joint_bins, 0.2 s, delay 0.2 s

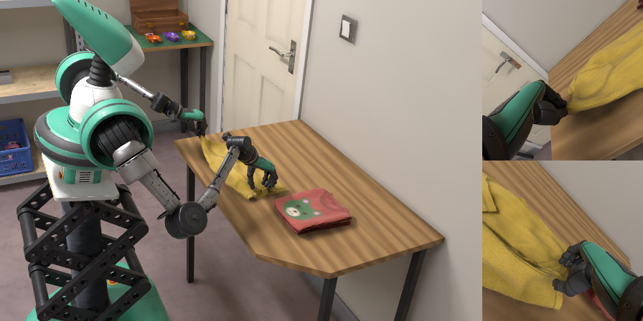R joints 39 32 -33 109 25 -80 31, 555 -144 794, 0 0 -100, 99 14 0, 34, tips 15 22 124, 21 71 125, 4 71 125, -12 72 122, -27 74 109. L joints 71 79 -87 134 10 -52 80, 486 224 813, 30 -1 -95, -95 9 -30, 0, tips 13 -45 123, 22 -52 126, 3 -45 123, -13 -47 122, -28 -49 110. Torso joints 191. Base. Camera -210 -1483 1799, 39 76 -51, 90 -43 5

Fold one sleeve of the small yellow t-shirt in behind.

132 132 132 129 144 129 112 92 128 128 128 128 128 128 128 128 128 128 128 128 128 128 128 128 128 128 128 128 128 128 0 128 128 128 128 128 128 128 128 128 128 128 128 128 128 128 128 128 128 128
